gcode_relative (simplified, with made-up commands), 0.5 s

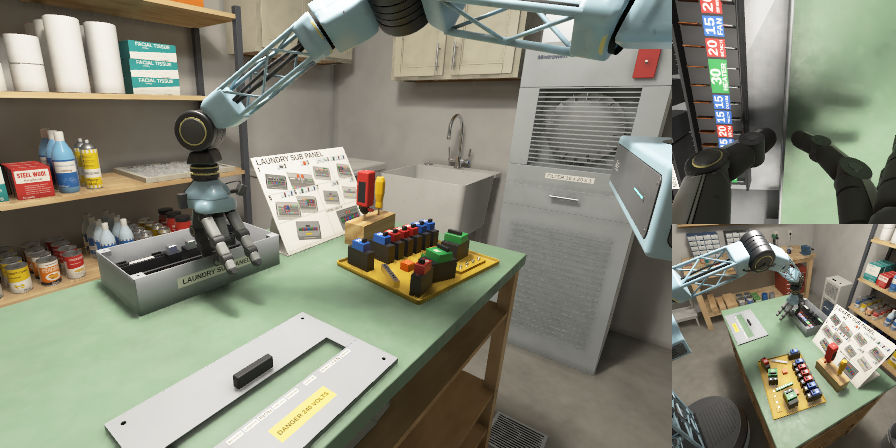R 899 67 87, 0 0 -100, -98 20 0, 17, tips 0 -21 176, 30 125 157, 0 19 178, -30 125 157. Camera 252 626 424, 47 -82 -31, -86 -50 1

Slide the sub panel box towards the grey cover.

G91 G1 X0.0 Y0.0 Z0.0 A0.0 B0.0 C0.0 S0.0
M100 (thumb) 0.0 7.0 0.0
M100 (middle) 0.0 -7.4 0.1
